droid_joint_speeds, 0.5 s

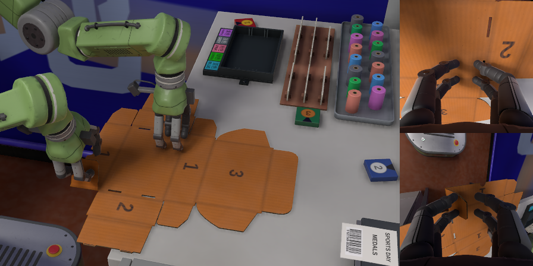R joints -2 -24 51 89 149 147 44, 409 -79 55, 0 44 -90, 1 90 44, 30, tips 19 -23 147, 18 23 147, -18 23 147, -18 -23 147. L joints -15 14 32 60 50 -135 -25, 554 67 17, 1 0 -100, 1 100 0, 25, tips 18 21 146, 18 -21 146, -18 -21 146, -18 20 146. Torso joints 684. Base. Camera 817 -840 805, -17 75 -63, 98 21 -1

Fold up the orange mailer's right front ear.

[-0.15, 0.07, -0.18, 0.04, 0.12, -0.23, 0.27, 0.76, 0.000, 0.000, 0.000, 0.000, 0.000, 0.000, 0.000, 0.000, 0.000, 0.000, 0.000, 0.000, 0.00, -0.02, 0.03, 0.01, 0.02, -0.03, 0.02, 0.75, 0.000, 0.004, 0.001, 0.000, -0.005, 0.003, 0.000, -0.007, 0.001, 0.000, 0.007, 0.001, 0.000, 0.000, 0.000, 0.000]
